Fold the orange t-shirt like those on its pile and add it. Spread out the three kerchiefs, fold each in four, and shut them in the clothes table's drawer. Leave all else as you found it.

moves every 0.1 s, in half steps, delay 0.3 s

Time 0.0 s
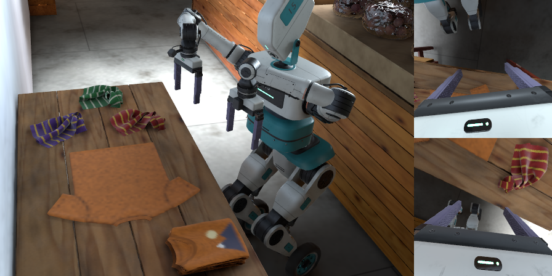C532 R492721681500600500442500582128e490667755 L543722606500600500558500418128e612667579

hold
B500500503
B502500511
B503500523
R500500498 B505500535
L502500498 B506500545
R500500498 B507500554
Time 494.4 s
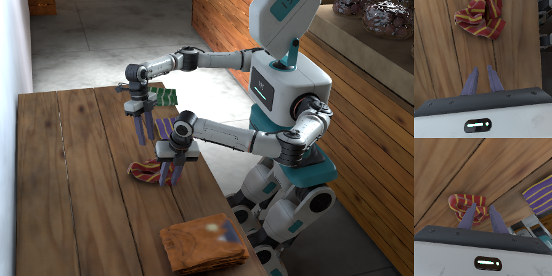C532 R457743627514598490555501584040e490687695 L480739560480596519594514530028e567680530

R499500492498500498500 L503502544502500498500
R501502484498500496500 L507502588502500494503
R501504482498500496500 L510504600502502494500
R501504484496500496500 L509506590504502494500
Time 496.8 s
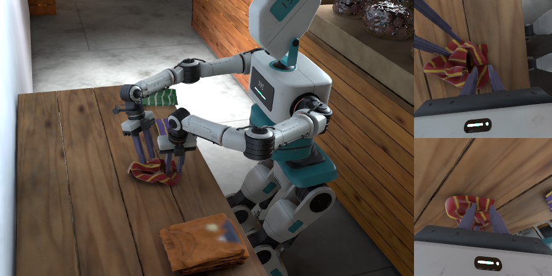C532 R459760619524596484555500583040e493697686 L483761605493597525596500528031e548687543

R500500500 L500500498
hold
hold
hold
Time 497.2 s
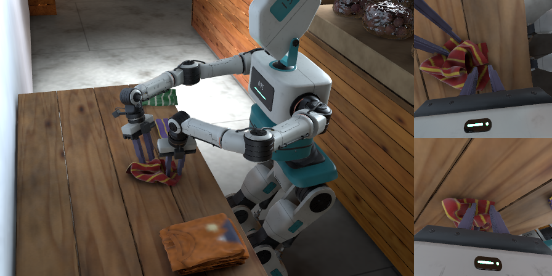C532 R459762619524596484555500583040e493698686 L483762605492597525596500528031e548687543

hold
L502500502
hold
L500500500
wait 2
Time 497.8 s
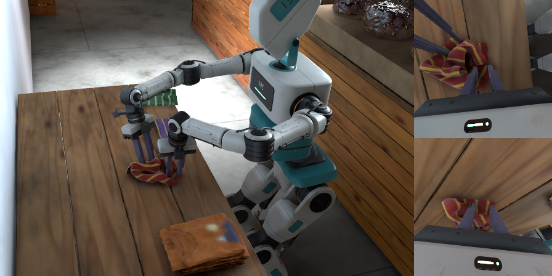C532 R459762619524596484555500583040e493698686 L484763605492597525596500528031e548687543

R500502500 L500502500
R500504500 L500504500
R500506500 L500506500
R500508500 L500508500
R500508500
hold
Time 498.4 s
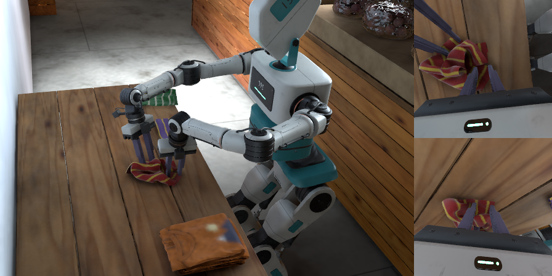C532 R459763619524596484555500583040e493698686 L484763605492597525596500528031e548688543

R500508500500500500492 L500508500500500498495
hold
L500508500500500500500
hold
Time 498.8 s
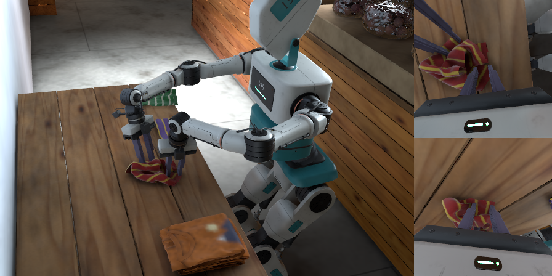C532 R459763619524596484555501583040e493698686 L484763605492597525596500528031e547688543

hold
R500506500
hold
hold
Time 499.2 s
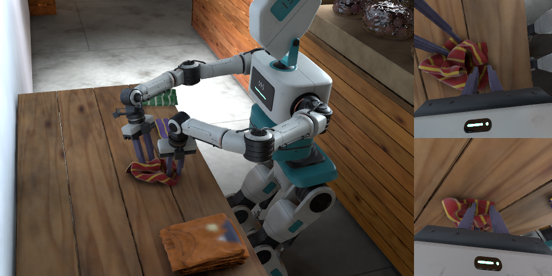C532 R459763619524596484555501583037e493698686 L484763605493597525596500528027e548688543

R500506500500500498494 L500508500500500500495
hold
R500508500500500500500
hold
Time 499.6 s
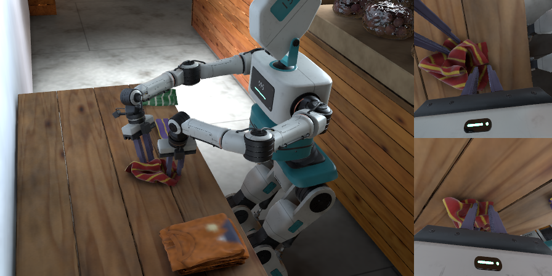C532 R459763619524596484555501583032e493698686 L484763605493597525596500528027e548688543

hold
hold
R498508500500500500493 L500506500500500500495
hold
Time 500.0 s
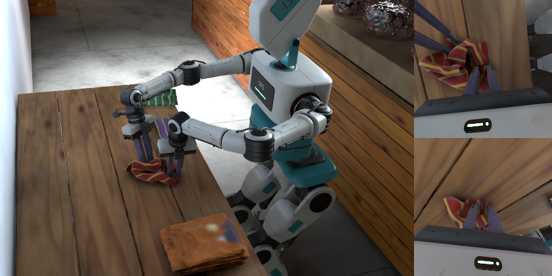C532 R459763619524596483555501583026e493698686 L484763605493597525596500528022e548688543

L500508498
hold
R500506500
hold
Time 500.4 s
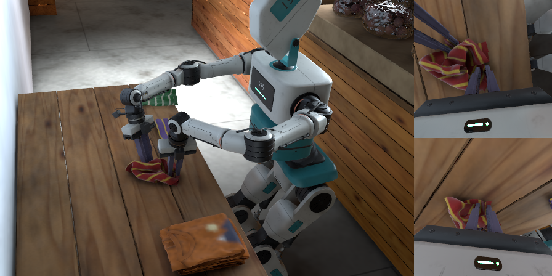C532 R459763619524596483555501583020e493698686 L484763605492597525596500528017e548688543

R500508500500500500494 L500508500500500500495
hold
hold
hold
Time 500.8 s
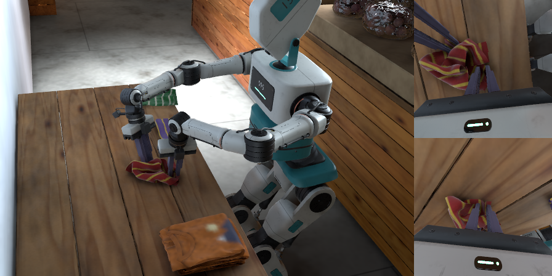C532 R459763619524596483555501583014e493698687 L484763605492596525596500528017e548688543

hold
hold
R498508500500500498495 L500506498500500500497
L500506498500500500497
R500508500502500500495 L498508498
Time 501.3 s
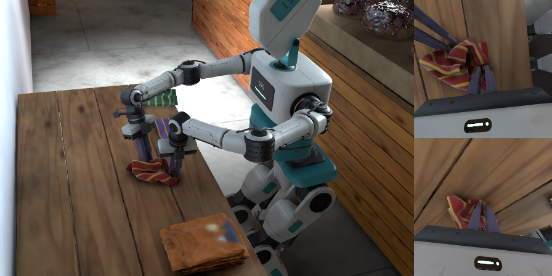C532 R459763619523596483555501583014e493698687 L484763606492596525596500528012e548688543

hold
R500508500500500500495 L500508498498500498495
hold
R500506500 L500508500500500500500
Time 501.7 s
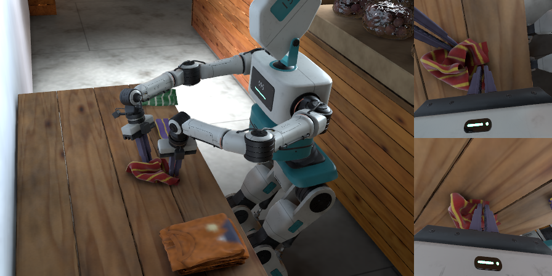C532 R459763619524596484555500583008e493698686 L484763605492596525596500528008e548688543

hold
hold
L500510500
R500508498
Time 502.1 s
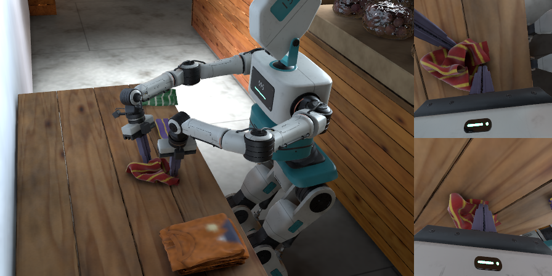C532 R459763619524596483555501583002e493698686 L484763605492596525596500528002e548688543

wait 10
R500506500
hold
R500508498
hold
hold
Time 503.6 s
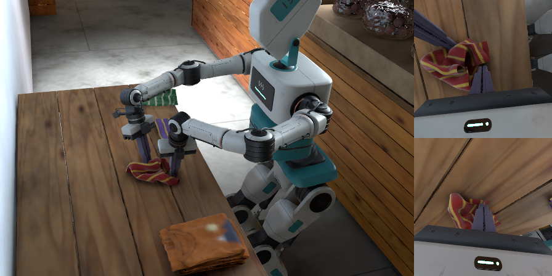C532 R459763619524596483556501583002e493698686 L484763605492597525596500528002e548688543

R500508500
L500512500
hold
L500510498
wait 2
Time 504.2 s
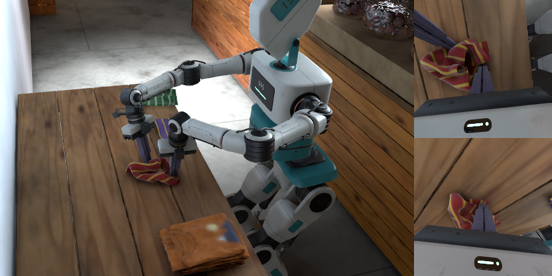C532 R459763619524596483555501583002e493698686 L484763605492597525596500528002e548688543

hold
hold
hold
hold
hold
L500512500
hold
L500510500
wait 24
R501496510500502500500 L510500499500502498500
R502486520502504500500 L518488499502506498500
R504476524500506498500 L520478498502506500500
R508472519500506498500 L520472496502506502500
R508470521500508500500 L515470493
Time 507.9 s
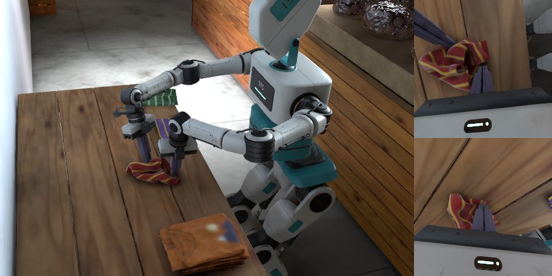C532 R459762622523596484557500582002e492698690 L485762605494596526596499526002e549688542

R508468519502510500500 L511468489502504500500
R508462521502512500500 L511462485
R510458519500514500500 L513458483
R512452519500514500500 L513452481502500500500
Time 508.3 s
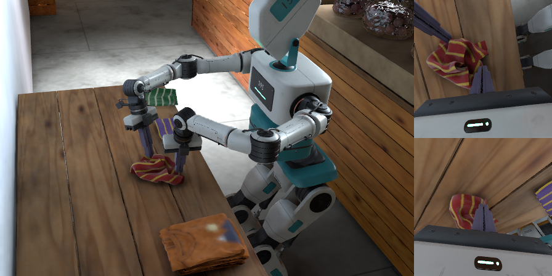C532 R460756625523596482561500579002e490696697 L489756604493596527597500524002e551686540

R514448519500514500500 L512450479
R514446519502514500500 L512448479502500500500
R511446517502514500500 L511446481502500500500
R511444513500514502500 L510444479502500502500
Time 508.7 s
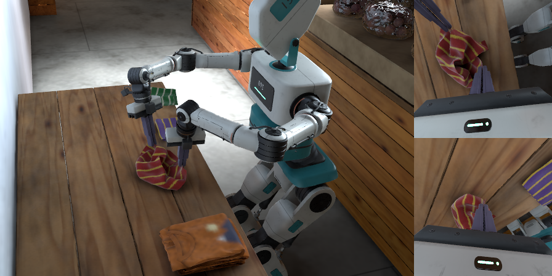C532 R463745630520596480570500571002e488691707 L492745600493596528597500523002e557682536

R515446511498514504500 L510444477500498504500
R515444511497516508500 L508442475501498508500e529476488
R513440509497516510500 L504440476499498512500e533474487
R515438509497514512500 L502440472497498512500
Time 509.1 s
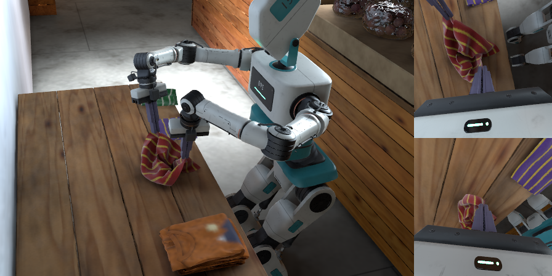C532 R466733633515596478577502563002e488685713 L494733595491595529597502523002e562678534

R515438507497514512500 L502438472499496512500
R510438505497516512500 L498438472499496514500
R508438503497516512500 L496438474499498514500
R502440504497514512500 L492440479497498512500
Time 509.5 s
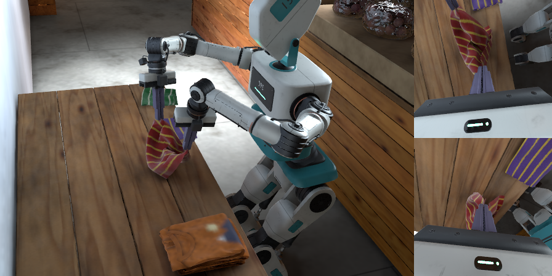C532 R469719635503597474584511554002e490679720 L495719589482594528596511525002e569673531

R498442502495514512500 L489442483497496512500
R496444498495512512500 L487444487497498512500
R496444498495508512500 L485446485497498514500
R496446496495508512500 L483448485495498514500e508478503
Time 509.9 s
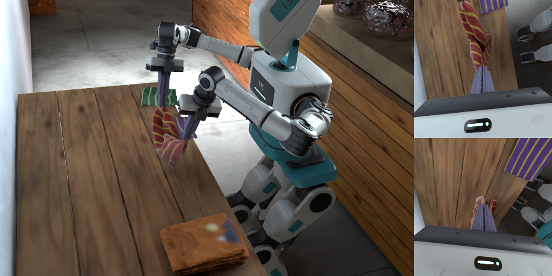C532 R469706636491595472588521543002e491672722 L493706584472592526594521527002e573670530

R494448498495510512500 L483446485495498514500
R494448498495508514500 L483448487497498512500
R492450497495508514500 L481450487497498512500
R490450495497508512500 L479450486497498514500
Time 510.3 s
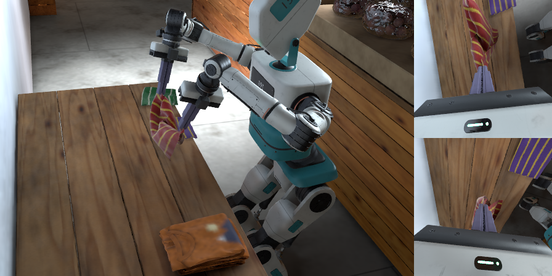C532 R468694636480593469588531536002e493665722 L490694581462589523591532528002e574666531

R490454497497508512500 L481454487497498512500
R494472498497506508500 L487472493497498508500
hold
hold
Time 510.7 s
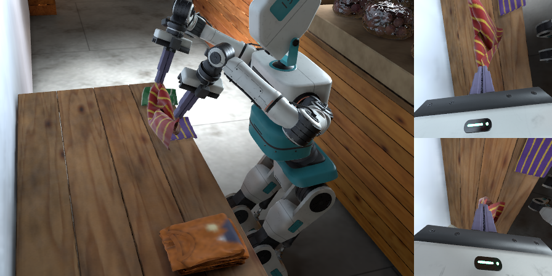C532 R466683635469589468586541529002e496660721 L486683578453586521587540528002e574663532

R500500498
hold
R500500500 L500500498
hold
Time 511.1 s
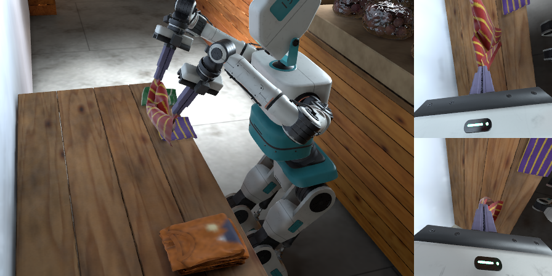C532 R466682635467589468586542528002e496659721 L485682578452585520586542528002e574662533

hold
hold
hold
hold
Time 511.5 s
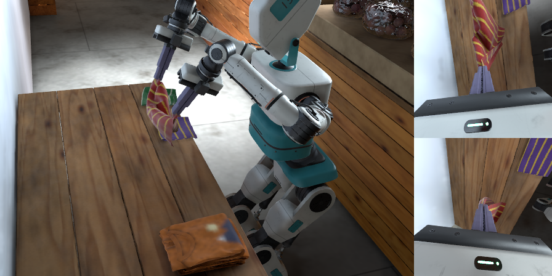C532 R466682635467589468586542528002e496659721 L485682578452585520586542528002e574663533

hold
hold
hold
hold
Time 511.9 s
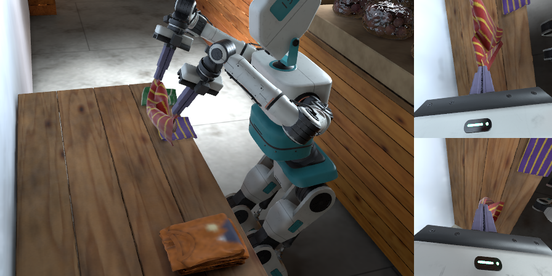C532 R466682635467589468586542528002e496659721 L485682578452585520586542528002e574663533

hold
hold
hold
hold
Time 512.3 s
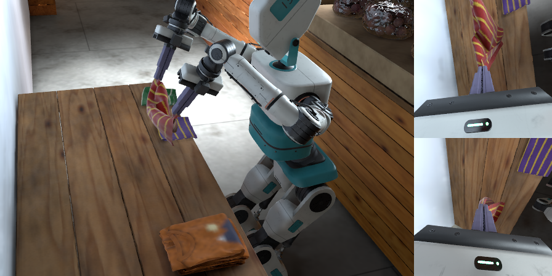C532 R466682635467589468586542528002e496659721 L485682578452585520586542528002e574663533

hold
hold
hold
R500508504494496496500 L498478504494498502500
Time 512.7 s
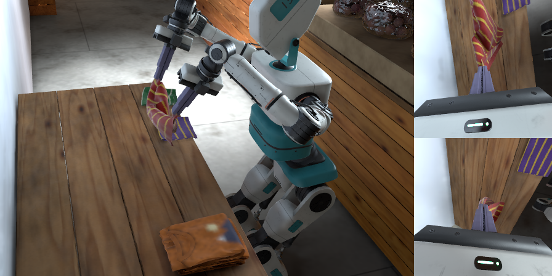C532 R466682635467589468586542528002e496659721 L485682578452585520586542528002e574663533

R498518506487492493500 L499456508488494505500
R497524510485492491500 L497446516484492505500
R498526506483492493500 L497450514484492505500
R500530502483492493500 L495452512487494507500e494460531
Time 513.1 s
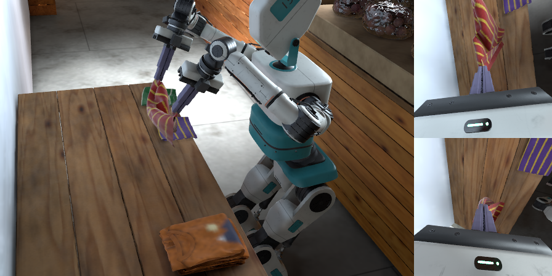C532 R466684635471588463587541529002e495662725 L485677578450585515585545528002e573659535

R502534500485492491500 L495452514487494507500
R502536498483492489500e499538536 L495450518485492507500
R504538496481492489500 L496452520484492505500
R504544496481492489500 L494454521484492505500
